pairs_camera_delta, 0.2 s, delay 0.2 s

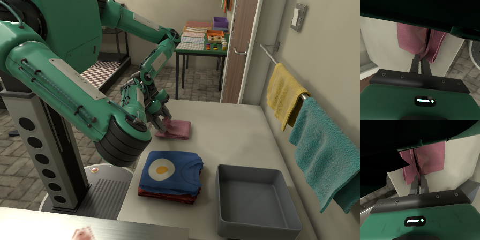R -75 41 905, 52 75 42, 85 -38 -36, 4. L -56 -15 990, 52 74 42, -85 39 37, 7. Base. Camera 571, 3 -83 -55

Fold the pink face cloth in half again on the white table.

R: position x=-6 y=-3 z=-1 rotation rx=+0.0 ry=+0.0 rz=-0.1 grip=+24 | L: position x=-7 y=-4 z=-2 grip=+21 | base forward=+0 left=+0 turn_left=+0.0
